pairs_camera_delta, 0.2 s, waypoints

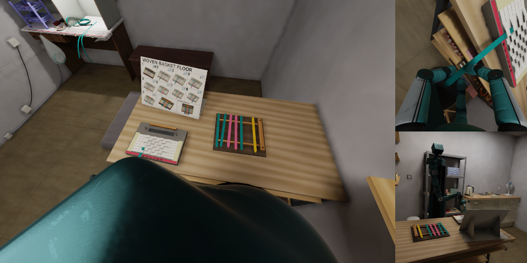R -344 251 702, 11 3 99, 94 -33 -10, 23, tips 0 -20 152, 17 10 152, -17 10 152. Base. Head 44 58. Camera 766, 0 -53 -85

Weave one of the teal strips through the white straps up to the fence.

position x=-2 y=+8 z=-4 rotation rx=+0.1 ry=+0.0 rz=+0.0 grip=-4 thumb thumb_x=+0 thumb_y=+1 thumb_z=+0 index index_x=+0 index_y=+0 index_z=+1 middle middle_x=+1 middle_y=+0 middle_z=+0 | base forward=+0 left=+0 turn_left=+0.0
